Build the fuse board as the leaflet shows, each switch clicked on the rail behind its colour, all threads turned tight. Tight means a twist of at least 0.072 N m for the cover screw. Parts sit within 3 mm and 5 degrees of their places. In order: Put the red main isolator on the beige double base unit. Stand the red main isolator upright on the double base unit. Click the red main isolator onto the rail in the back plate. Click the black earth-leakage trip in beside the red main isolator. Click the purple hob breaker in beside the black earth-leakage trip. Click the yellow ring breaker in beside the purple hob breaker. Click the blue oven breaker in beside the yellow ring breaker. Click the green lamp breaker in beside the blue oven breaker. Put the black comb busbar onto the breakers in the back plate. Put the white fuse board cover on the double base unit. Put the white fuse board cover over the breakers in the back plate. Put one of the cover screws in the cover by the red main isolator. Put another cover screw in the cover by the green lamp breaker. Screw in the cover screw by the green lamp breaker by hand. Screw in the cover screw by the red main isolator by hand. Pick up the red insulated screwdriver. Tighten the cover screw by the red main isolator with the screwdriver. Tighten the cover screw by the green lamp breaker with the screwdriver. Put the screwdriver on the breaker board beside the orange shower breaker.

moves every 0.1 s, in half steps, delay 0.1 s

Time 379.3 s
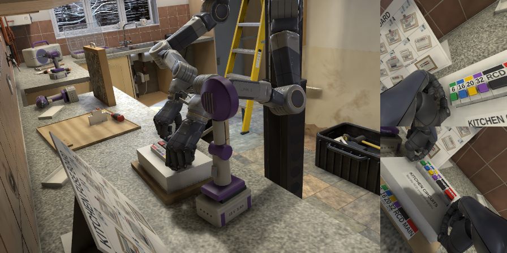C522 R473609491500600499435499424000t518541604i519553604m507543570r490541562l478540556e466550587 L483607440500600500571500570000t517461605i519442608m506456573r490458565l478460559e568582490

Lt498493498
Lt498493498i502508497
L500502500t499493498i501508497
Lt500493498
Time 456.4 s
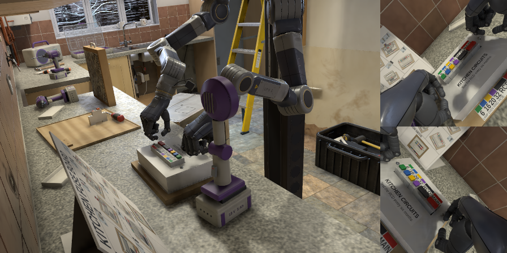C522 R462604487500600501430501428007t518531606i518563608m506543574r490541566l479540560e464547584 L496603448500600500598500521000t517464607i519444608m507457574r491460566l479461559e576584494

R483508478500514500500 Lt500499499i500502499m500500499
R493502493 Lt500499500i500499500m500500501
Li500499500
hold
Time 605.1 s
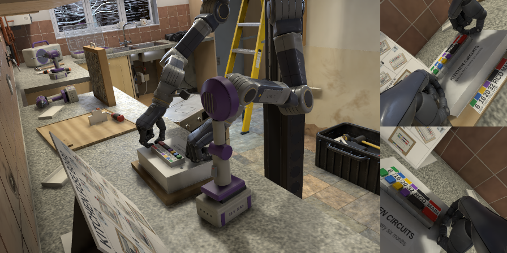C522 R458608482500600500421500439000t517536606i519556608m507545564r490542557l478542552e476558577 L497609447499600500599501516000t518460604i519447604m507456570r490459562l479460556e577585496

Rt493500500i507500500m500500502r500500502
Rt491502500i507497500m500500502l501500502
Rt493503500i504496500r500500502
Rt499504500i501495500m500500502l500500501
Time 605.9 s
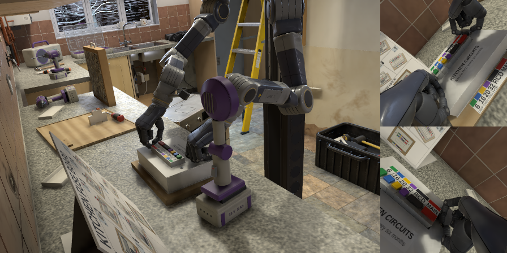C522 R458608482500600500420500439000t510540605i526553608m507545568r490541561l479541555e476558578 L497609447499600500599501516000t518460604i519447604m507456570r490459562l479460556e577585496

Rt505503499i498495497m500500501
Ri497495497
hold
Rt505503498i497495497
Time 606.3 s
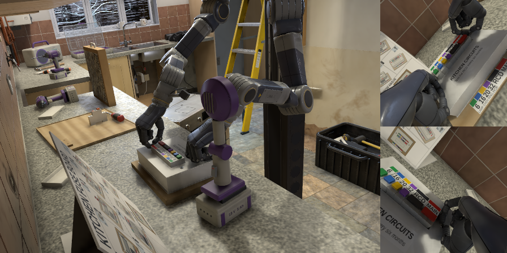C522 R458608482500600500421500439000t511540606i524553609m507545569r490541562l478541556e476558578 L497609447499600500599501516000t518460604i519447604m507456570r490459562l479460556e577585496

Rt506503498i498495497
hold
hold
Rt502497500i500501499
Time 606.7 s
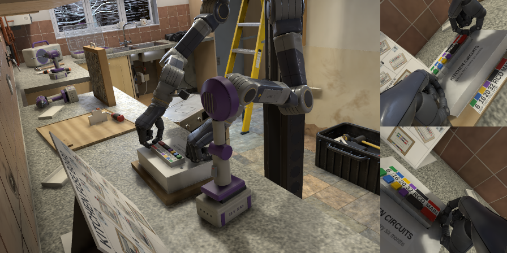C522 R457608482500600500420500439000t512539606i522554609m507545569r490541562l478541556e476558578 L497609447499600500599501516000t518460604i519447604m507456570r490459562l479460556e577585496

Rt501496500i501504499
Rt500495500i502505500
Rt499496500i502503500
Rt497499500i504500500
Rt495501500i504498500
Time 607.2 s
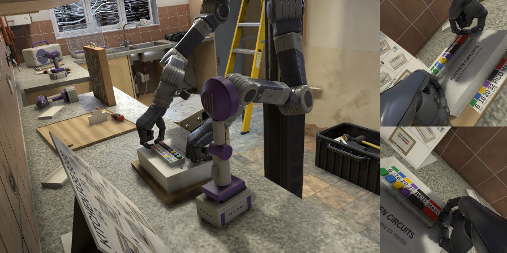C522 R458608482500600500421500439001t512535606i524558608m507545569r490541562l478541556e476558578 L497609447499600500599501516000t518460604i519447604m507456570r490459562l479460556e577585496

hold
Rt498503500i500497500
Rt503505499i498495499
Rt506507499i496492498
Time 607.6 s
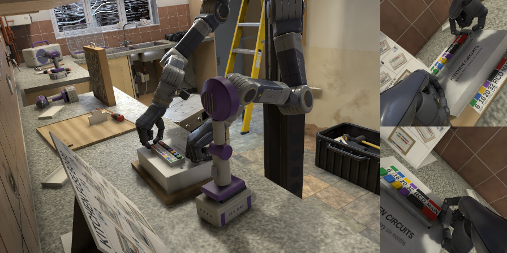C522 R458608482500600500420500439000t508536606i527556608m507545569r490541562l478541556e476558578 L497609447499600500599501516000t518460604i519447604m507456570r490459562l479460556e577585496

Rt507505499i496493498
hold
Rt504503499
hold
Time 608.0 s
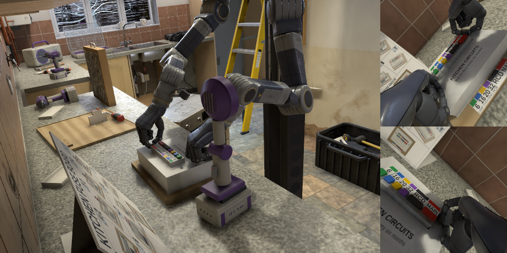C522 R458608482500600500420500439000t511540606i525553609m507545569r490541562l478541556e476558578 L497609447499600500599501516000t518460604i519447604m507456570r490459562l479460556e577585496

hold
Ri497495497
Rt505503498
hold
Ri497495497
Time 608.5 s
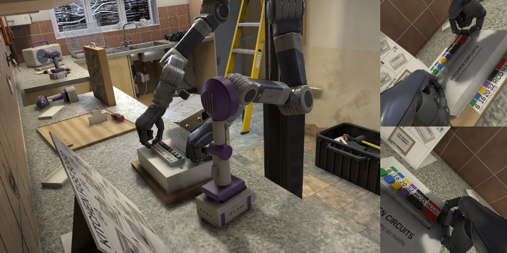C522 R458608482500600500421500439000t511540606i524553609m507545569r490541562l478541556e476558578 L497609447499600500599501516000t518460604i519447604m507456570r490459562l479460556e577585496

Rt501499500i499500499
Rt500497500i501502499
Rt499496500i504503499
Rt498496500
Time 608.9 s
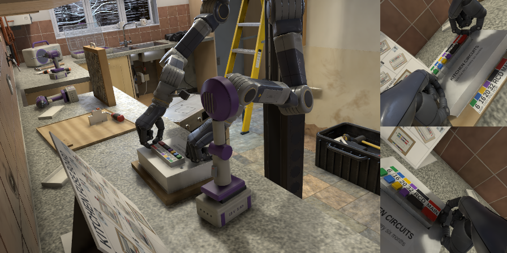C522 R458608482500600500421500439000t511538605i524555608m507545569r490541562l478541556e476558578 L497609447499600500599501516000t518460604i519447604m507456570r490459562l479460556e577585496

R501498502
Rt498500500i502500500
Rt497501500i501499500
Rt498502500i500498500
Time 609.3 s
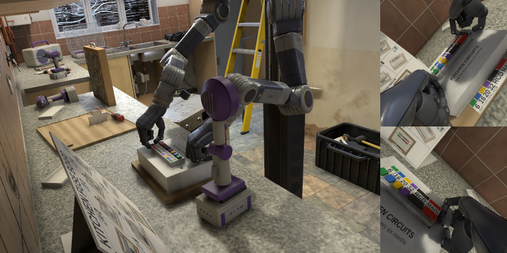C522 R458608482500600500421500439000t509536606i527557608m507545569r490541562l478541556e476558578 L497609447499600500599501516000t518460604i519447604m507456570r490459562l479460556e577585496

Rt501504499i498496499
Rt505506499i496493498
Rt507507498i496492497
Rt506504499i497494498
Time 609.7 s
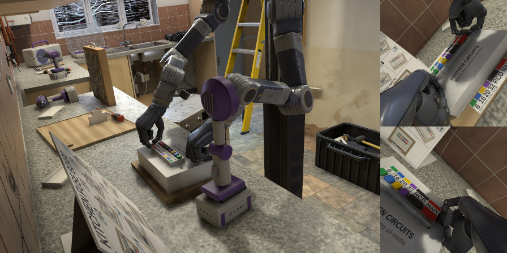C522 R458608482500600500420500439000t510540605i525553608m507545569r490541562l478541556e476558578 L497609447499600500599501516000t518460604i519447604m507456570r490459562l479460556e577585496

hold
Rt504503499i496495497
hold
Rt504503499
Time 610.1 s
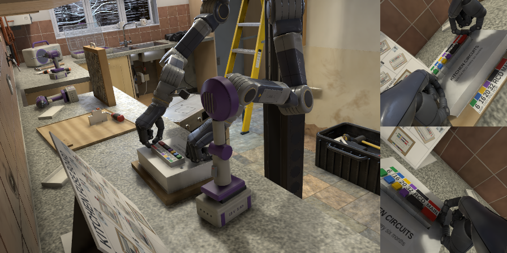C522 R458607482500600499421500439000t511540606i525553609m507545569r490541562l478541556e476558578 L497609447499600500599501516000t518460604i519447604m507456570r490459562l479460556e577585496

Ri498495497
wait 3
Rt500498500i501500499
Rt498496500i502503499
Rt498495500i503503499
R503500501t498497500
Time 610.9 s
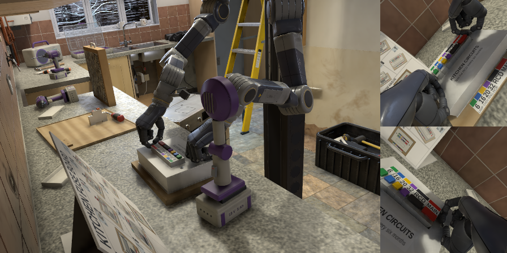C522 R458608482500600500421500439000t511539606i525554608m507545569r490541562l478541556e476558578 L497609447499600500599501516000t518460604i519447604m507456570r490459562l479460556e577585496

R500498500t498499500i502500500
hold
Rt498501500
Rt501503500i499497500
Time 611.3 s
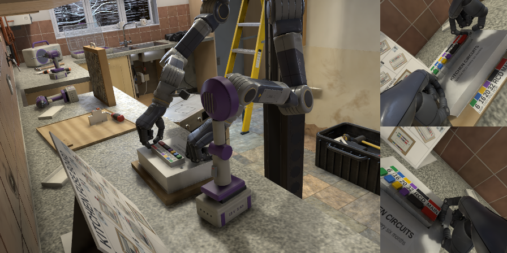C522 R458608482500600500420500439000t508536606i527556608m507545569r490541562l478541556e476558578 L497609447499600500599501516000t518460604i519447604m507456570r490459562l479460556e577585496

Rt504505499i497494499
Rt506507498i495492497
Rt506505499
hold
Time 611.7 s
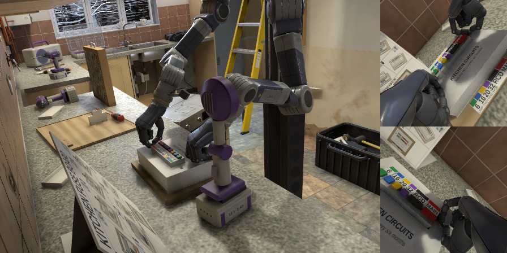C522 R458607482500600500420500439000t511540605i525553608m507545569r490541562l478541556e476558577 L497609447499600500599501516000t518460604i519447604m507456570r490459562l479460556e577585496

Rt504503499i497495497
hold
Ri498495497
hold
hold
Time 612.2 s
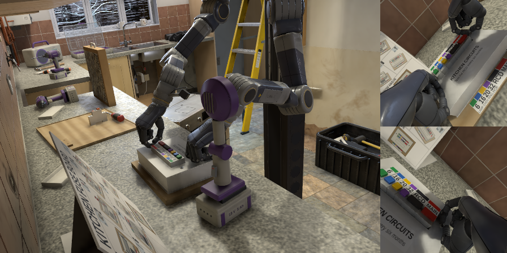C522 R458607482500600500421500439000t511540606i524554609m507545569r490541562l478541556e476558577 L497609447499600500599501516000t518460604i519447604m507456570r490459562l479460556e577585496

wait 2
Rt503504498
Rt500501499i499497498
Rt497497500i502501499
Rt496496500i503503499
Rt499495501i501504500
Rt503496500i498505500
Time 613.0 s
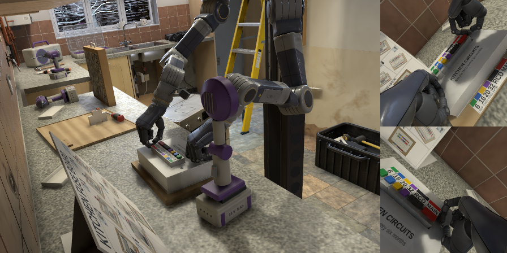C522 R458607482500600500421500439000t509538605i526554608m507545569r490541562l478541556e476558578 L497609447499600500599501516000t518460604i519447604m507456570r490459562l479460556e577585496

Rt507497500i495505501
Rt508498500i494503500
Rt499500500i501500500
Rt500499501i499501500m500499503r500500502l500500502
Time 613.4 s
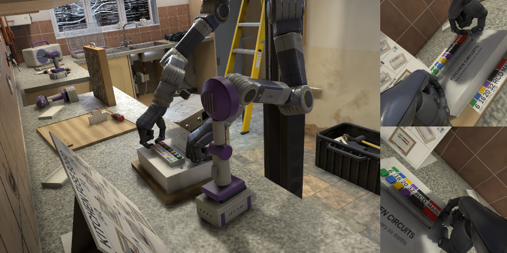C522 R458608482500600500421500439002t514534605i522559608m507545569r490541562l478541556e476558577 L497609447499600500599501516000t518460604i519447604m507456570r490459562l479460556e577585496

Rt502499501i497502500m500499505
hold
R501476502r500500502l500499501
R500448500t501499500
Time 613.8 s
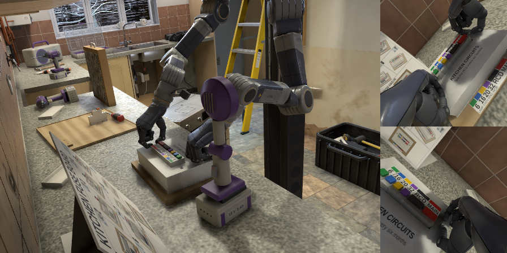C522 R458608482500600500421500439004t517533607i519561608m507544574r490541564l478541558e476558577 L497609447499600500599501516000t518460604i519447604m507456570r490459562l479460556e577585496

R500434500r500499501
R501432502r500499501l501500501e483472492
R498432501l501499501
R498436501
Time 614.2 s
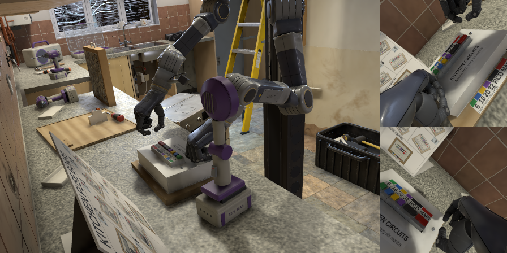C522 R458594482500600499421500439005t518533606i518562608m507544574r490540566l478540559e473553577 L497609447499600500599501516000t518460604i519447604m507456570r490459562l479460556e577585496

R501456502502500499500
hold
Lr500501501
R500500500
